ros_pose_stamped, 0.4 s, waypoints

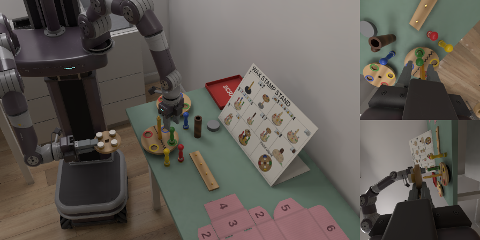R 449 164 168, -13 99 0, -1 0 -100, 11. L 354 458 147, 1 -1 -100, 64 -77 1, 40. Base. Camera 1444 370 1279, -70 8 -71, 11 99 0
right_pose: {position: {x: 0.4494, y: 0.1640, z: 0.1678}, orientation: {x: -0.706, y: -0.044, z: 0.048, w: 0.705}}
right_gripper: {position: 0.0109}
left_pose: {position: {x: 0.3543, y: 0.4577, z: 0.1469}, orientation: {x: 0.941, y: 0.338, z: 0.002, w: 0.004}}
left_gripper: {position: 0.0396}
base: {forward: 0.0000, left: 0.0000, turn_left: 0.000}

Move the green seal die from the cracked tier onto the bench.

right_pose: {position: {x: 0.4492, y: 0.1640, z: 0.1681}, orientation: {x: -0.706, y: -0.044, z: 0.048, w: 0.706}}
right_gripper: {position: 0.0000}
left_pose: {position: {x: 0.3534, y: 0.4576, z: 0.1101}, orientation: {x: 0.941, y: 0.338, z: 0.001, w: 0.004}}
base: {forward: 0.0001, left: 0.0000, turn_left: 0.000}
